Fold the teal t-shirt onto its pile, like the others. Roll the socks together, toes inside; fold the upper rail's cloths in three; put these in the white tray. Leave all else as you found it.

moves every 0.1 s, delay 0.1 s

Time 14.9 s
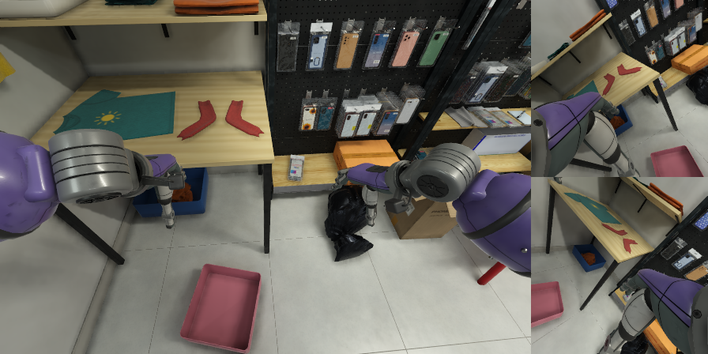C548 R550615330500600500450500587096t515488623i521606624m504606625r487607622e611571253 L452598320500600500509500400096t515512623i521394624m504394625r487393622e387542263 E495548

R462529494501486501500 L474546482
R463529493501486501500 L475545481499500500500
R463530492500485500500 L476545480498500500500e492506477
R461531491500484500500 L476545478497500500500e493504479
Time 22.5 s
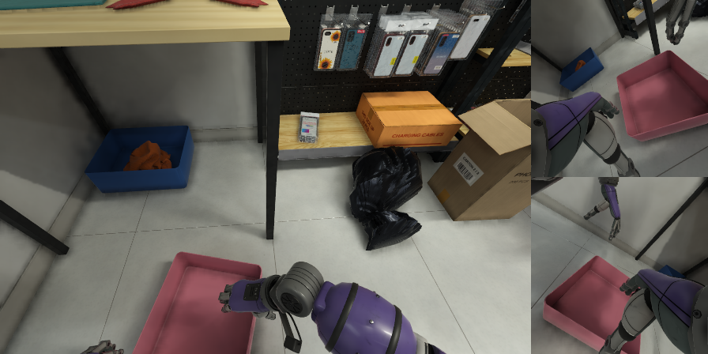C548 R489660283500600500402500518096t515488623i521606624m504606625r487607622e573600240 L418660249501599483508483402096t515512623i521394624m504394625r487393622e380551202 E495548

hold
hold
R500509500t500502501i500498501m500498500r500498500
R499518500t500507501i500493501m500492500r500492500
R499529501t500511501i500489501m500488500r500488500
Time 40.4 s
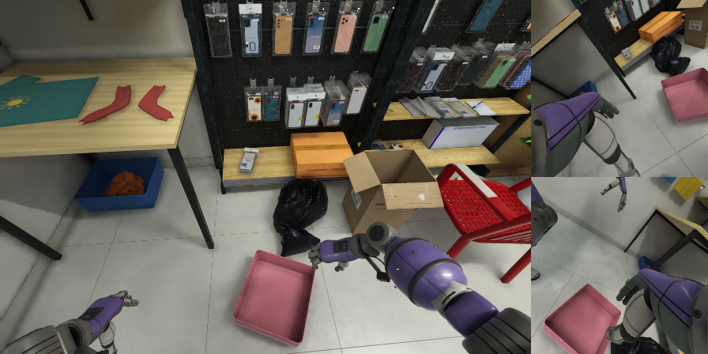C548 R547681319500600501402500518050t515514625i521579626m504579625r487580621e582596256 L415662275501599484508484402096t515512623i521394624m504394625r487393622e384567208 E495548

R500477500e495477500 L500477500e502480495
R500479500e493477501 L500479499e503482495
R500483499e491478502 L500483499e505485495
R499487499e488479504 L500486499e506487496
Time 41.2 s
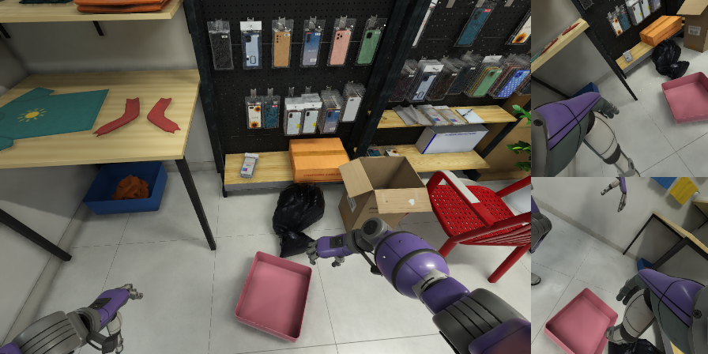C548 R547685324500600500402500518050t515514625i521579626m504579625r487580621e575596263 L415667280501598483508483402096t515512623i521394624m504394625r487393622e387572210 E495548

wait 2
L499499501
hold
L500499502
L505496508501500500500
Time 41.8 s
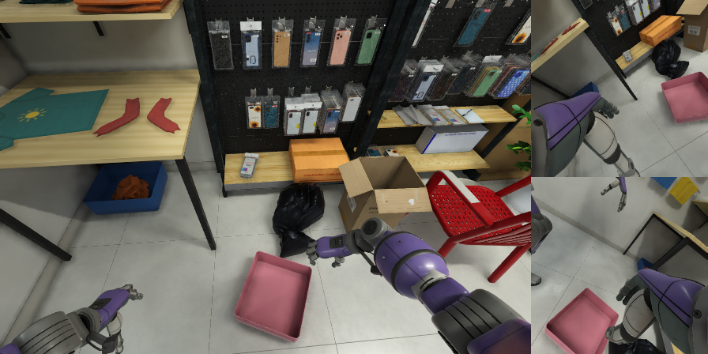C548 R547685323500600500402500518050t515514625i521579626m504579625r487580621e575596262 L415667280501598483508483402096t515512623i521394624m504394625r487393622e387572210 E495548

L512491518503501501500e508512501
L519484528505501502500e514520502
L525476538506501502500e520528504
L529466546507500502500e526533509
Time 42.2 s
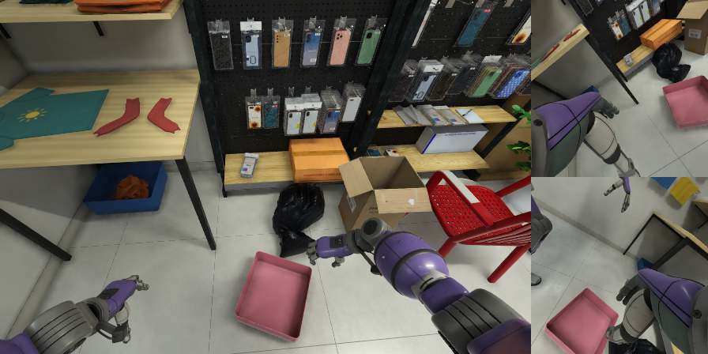C548 R547685324500600500402500518050t515514625i521579626m504579625r487580621e575596263 L419663286500599486507486401096t515512623i521394624m504394625r487393622e390576210 E495548

L530457548507500503500e533537512
L529449546507500503500e538537516
L526445540506499502500e543536520
L522443533504499501500e546532523
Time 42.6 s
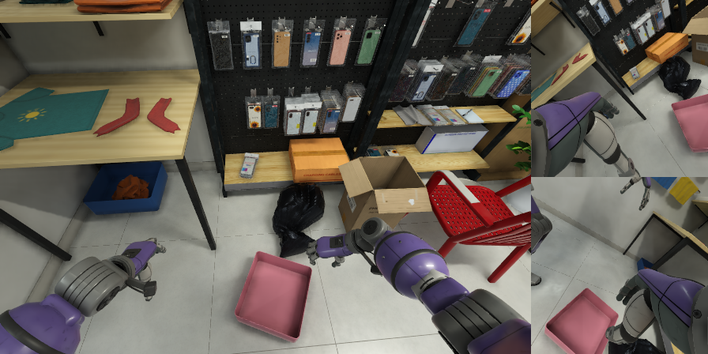C548 R547685323500600500402500518050t515514625i521579626m504579625r487580621e576596262 L431647306496600496507496400096t515512623i521394624m504394625r487393622e403591215 E495548

L518444525503499500500e547528526
L514450515502500499500e544522525
L511457507500500498500e540516523
L509464503500500498500e536511522
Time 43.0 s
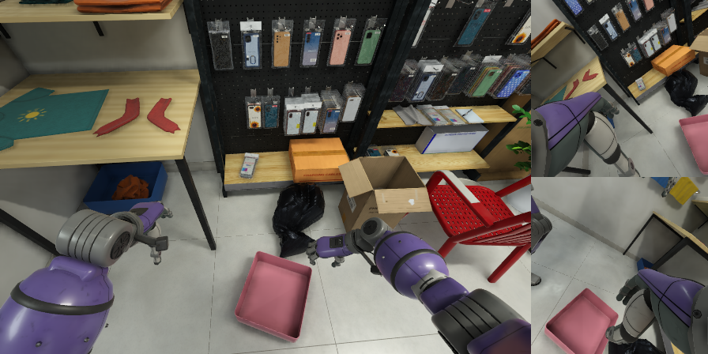C548 R547685323500600500402500518050t515514625i521579626m504579625r487580621e576596262 L439624317496600501509501400096t515512623i521394624m504394625r487393622e421602225 E495548

L507474500500500498500e528506517
L505484499499500498500e519504512
L503491499e509501507
Le503500502
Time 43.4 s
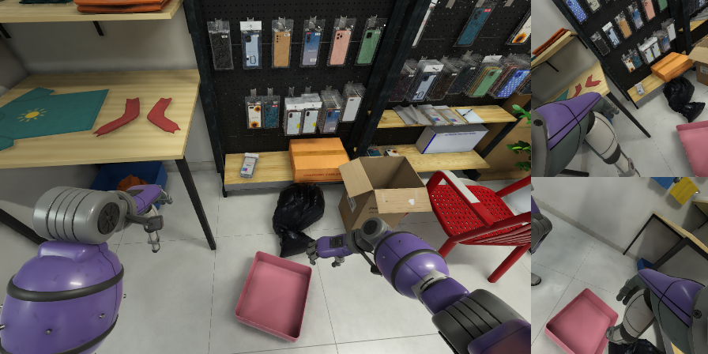C548 R547685324500600500402500518050t515514625i521579626m504579625r487580621e576596262 L442612317500600500509500400096t515512623i521394624m504394625r487393622e434606233 E495548

hold
hold
hold
hold
R500492500500504500500
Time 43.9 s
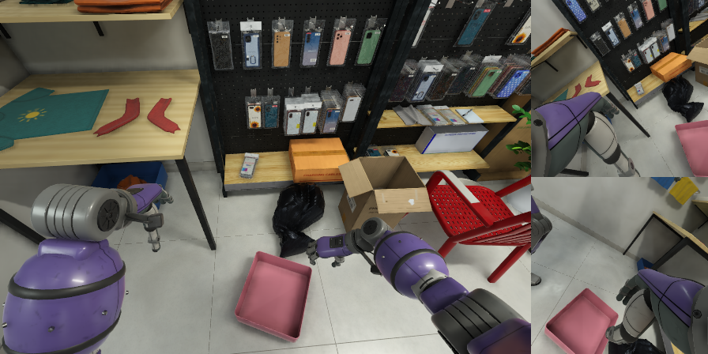C548 R547685324500600500402500518050t515514625i521579626m504579625r487580621e575596263 L442612317500600500509500400096t515512623i521394624m504394625r487393622e434606233 E495548

R500483501500509500500
R501472501500514500500
R501465501500518500500
R500461501500519500500
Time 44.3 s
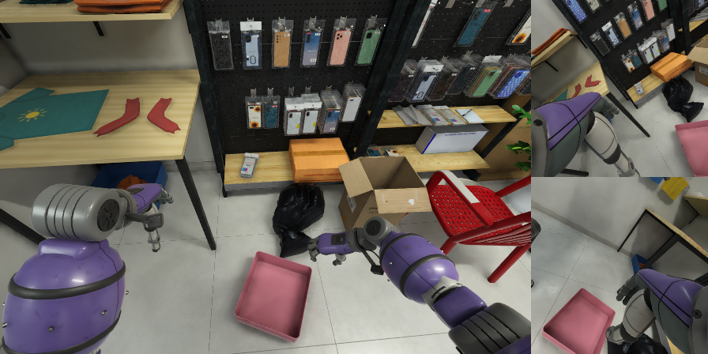C548 R547679324500600500404500529050t515514625i521579626m504579625r487580621e581596256 L442612317500600500509500400096t515512623i521394624m504394625r487393622e434606233 E495548

R499460501500520500500
R499460502500520501500
R500461501500520501500
R500460501500521500500
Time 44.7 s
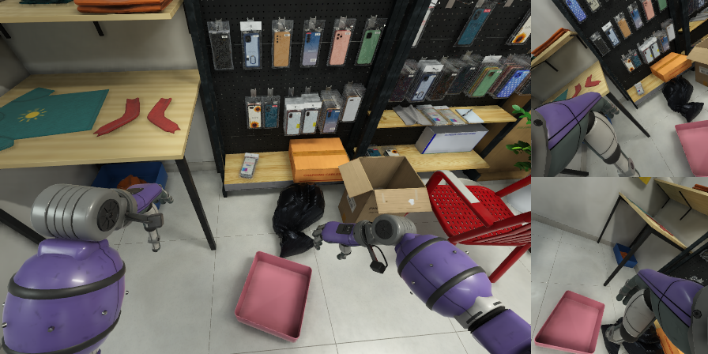C548 R547660324500600500418500558050t515514625i521579626m504579625r487580621e592594244 L442612317500600500509500400096t515512623i521394624m504394625r487393622e434606233 E495548

R500461501500520500500
R500460502500520501500
R500461502500520501500
R499462501499520500500e492507493
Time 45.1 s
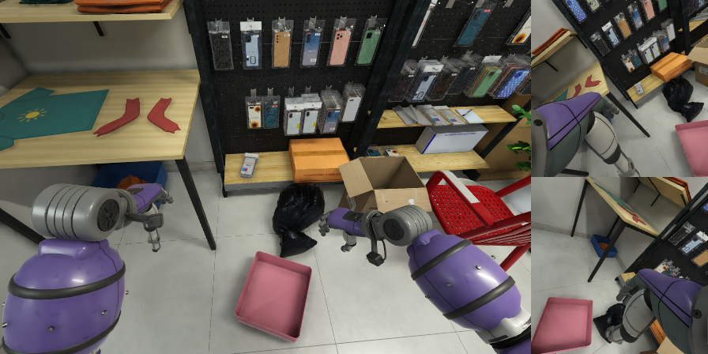C548 R547646325500600501436500576050t515514625i521579626m504579625r487580621e594593240 L442612317500600500509500400096t515512623i521394624m504394625r487393622e434606233 E495548

R499462501499520500500
R500461501500521500500
R500460502500520500500
R499460502500520500500
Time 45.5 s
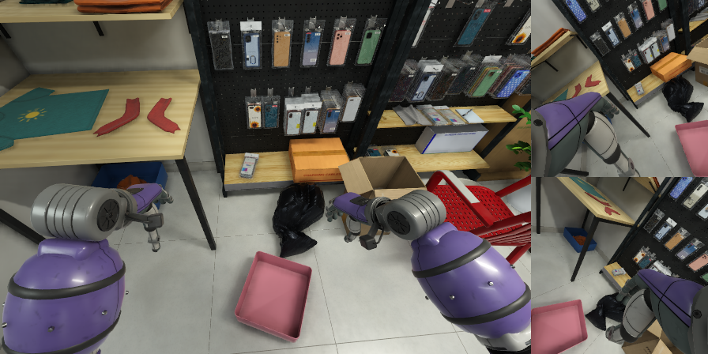C548 R547630325500600500461500592050t515514625i521579626m504579625r487580621e590596238 L442611317500600500509500400096t515512623i521394624m504394625r487393622e434606233 E495548

R500462501500519500500
R500469501500516500500
R500478501499511500500
R499488501499506500500
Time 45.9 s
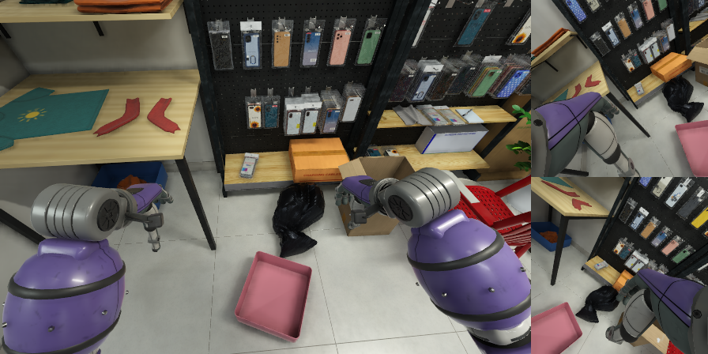C548 R547614326500600501487499599050t515514625i521579626m504579625r487580621e586598243 L442611317500600500509500400096t515512623i521394624m504394625r487393622e434606233 E495548

hold
hold
hold
B500501500
B501503500
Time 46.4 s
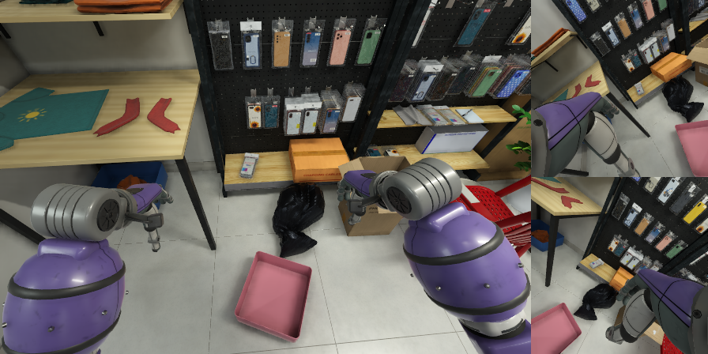C548 R547611326500600500492500600050t515514625i521579626m504579625r487580621e584598246 L442611317500600500509500400096t515512623i521394624m504394625r487393622e434606233 E495548

B503505500
B504508500
B505511500
B506514500
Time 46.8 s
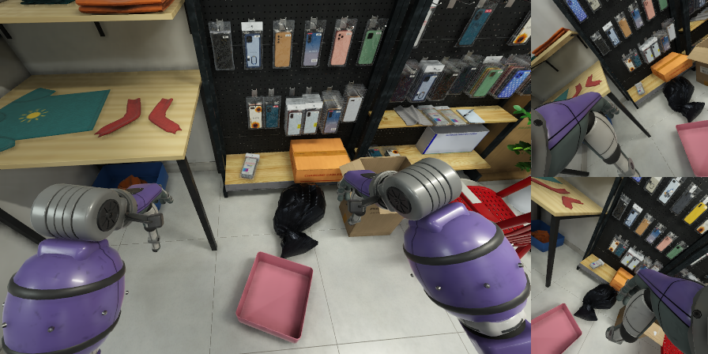C548 R547611326500600500492500600050t515514625i521579626m504579625r487580621e584598246 L442611317500600500509500400096t515512623i521394624m504394625r487393622e434606233 E495548

L499500500 B507516500
B509519499
R500500500 B510521499
B511524500
